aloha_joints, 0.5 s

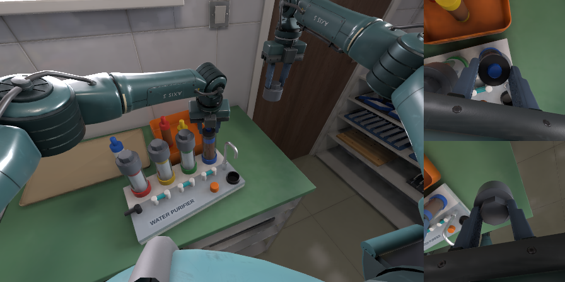R joints 101 36 -90 46 -88 101 -167, 602 -361 1099, 0 1 -100, -6 -100 -1, 36. L joints 96 -12 -105 54 -92 70 60, 558 -125 984, 31 -5 -95, -16 -99 0, 42. Torso joints 427. Base. Camera 110 -21 1360, 71 -18 -68, -25 -97 0
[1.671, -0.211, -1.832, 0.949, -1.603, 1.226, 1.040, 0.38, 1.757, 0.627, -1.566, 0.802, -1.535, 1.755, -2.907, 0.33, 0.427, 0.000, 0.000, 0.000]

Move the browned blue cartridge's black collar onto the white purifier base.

[1.796, -0.148, -1.776, 1.101, -1.560, 1.327, 1.170, 0.33, 1.757, 0.627, -1.566, 0.803, -1.534, 1.755, -2.906, 0.24, 0.427, 0.000, 0.000, 0.000]
